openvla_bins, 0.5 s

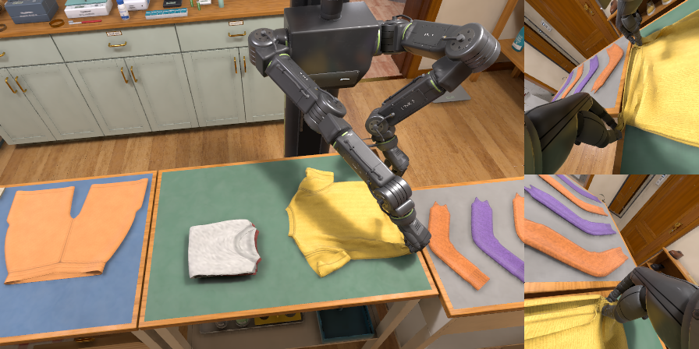R 417 197 958, 4 64 77, 77 47 -43, 0, tips 12 31 105, 14 45 106, 6 37 57, -8 35 49, -18 34 45. L 417 11 1114, 4 64 76, -71 -52 47, 0, tips 13 -33 105, 14 -46 106, 5 -37 56, -8 -35 50, -19 -35 44. Base. Camera 1695, -4 -64 -77

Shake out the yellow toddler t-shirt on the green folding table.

128 128 128 128 128 128 40 128 123 128 128 136 128 128 128 130 128 127 131 127 128 130 128 128 128 128 128 128 40 128 134 128 127 122 128 128 129 130 128 128 130 128 128 129 128 128 128
